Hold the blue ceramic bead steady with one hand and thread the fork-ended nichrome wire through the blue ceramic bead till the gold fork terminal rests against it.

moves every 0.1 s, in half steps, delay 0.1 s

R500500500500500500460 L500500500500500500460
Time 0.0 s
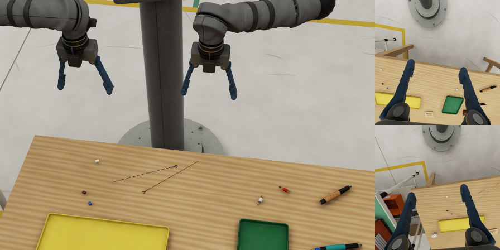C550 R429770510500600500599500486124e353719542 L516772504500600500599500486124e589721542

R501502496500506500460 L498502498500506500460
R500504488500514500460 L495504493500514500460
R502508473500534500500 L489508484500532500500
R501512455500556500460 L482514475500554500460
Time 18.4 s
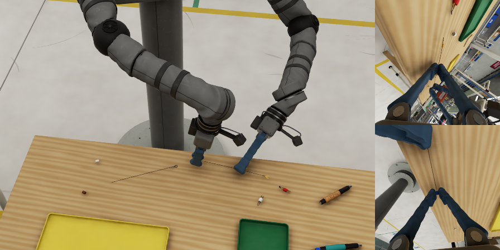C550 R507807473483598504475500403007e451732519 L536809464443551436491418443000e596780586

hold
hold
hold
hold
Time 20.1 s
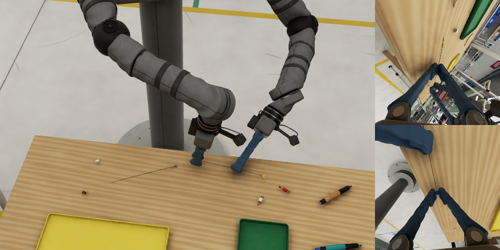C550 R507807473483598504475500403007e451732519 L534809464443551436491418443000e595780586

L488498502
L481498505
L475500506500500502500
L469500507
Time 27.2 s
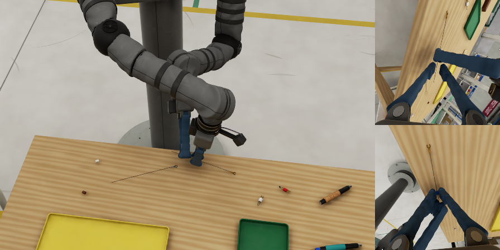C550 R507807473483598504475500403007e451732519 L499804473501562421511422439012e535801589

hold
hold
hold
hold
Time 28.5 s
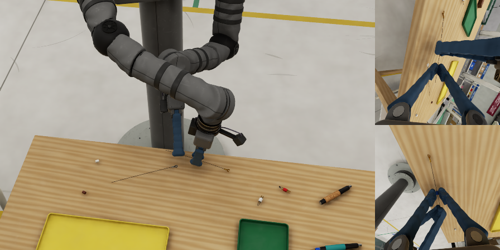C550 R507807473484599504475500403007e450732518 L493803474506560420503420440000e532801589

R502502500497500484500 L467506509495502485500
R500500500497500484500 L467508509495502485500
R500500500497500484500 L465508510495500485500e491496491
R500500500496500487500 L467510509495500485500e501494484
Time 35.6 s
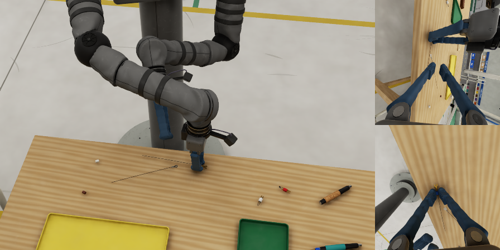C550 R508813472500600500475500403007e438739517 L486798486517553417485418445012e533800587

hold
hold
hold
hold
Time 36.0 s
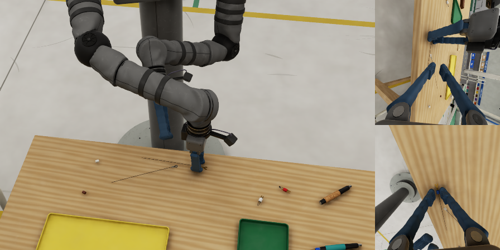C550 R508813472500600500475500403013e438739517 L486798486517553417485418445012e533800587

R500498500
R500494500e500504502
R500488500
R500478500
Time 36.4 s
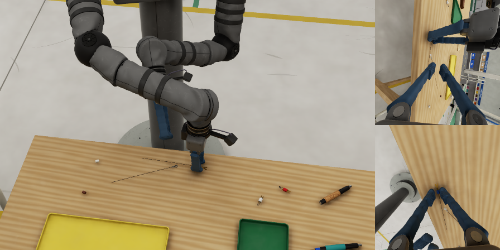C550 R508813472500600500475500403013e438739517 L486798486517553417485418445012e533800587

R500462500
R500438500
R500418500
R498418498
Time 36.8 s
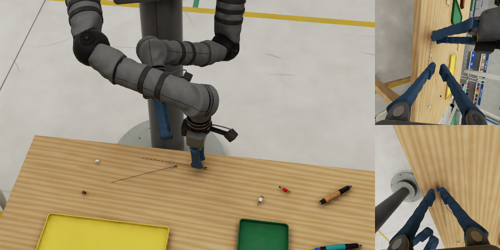C550 R508808473500600500475500403013e437737516 L486798486517553417485418445012e533800587

R498432500
R498460500
R500480500
hold
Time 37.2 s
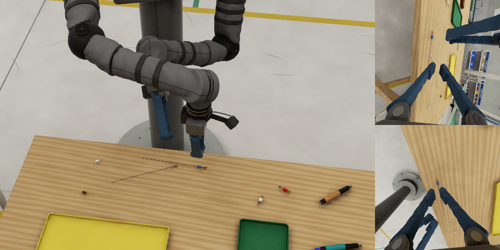C550 R508795472500600499475499403013e435730514 L486798486517553417485418445012e533800587

hold
hold
hold
hold
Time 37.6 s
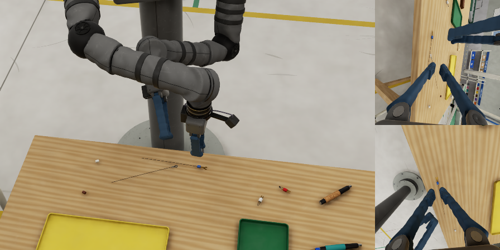C550 R508795472500600500475500403013e435729514 L486798486517553417485418445012e533800587

hold
hold
hold
hold
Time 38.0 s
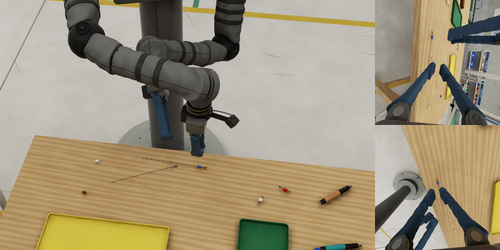C550 R508795472500600500475500403013e435729514 L486798486517553417485418445012e533800587

hold
hold
hold
hold
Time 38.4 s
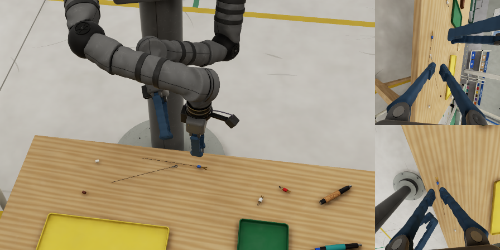C550 R508795472500600500475500403013e435729514 L486798486517553417485418445012e533800587

done
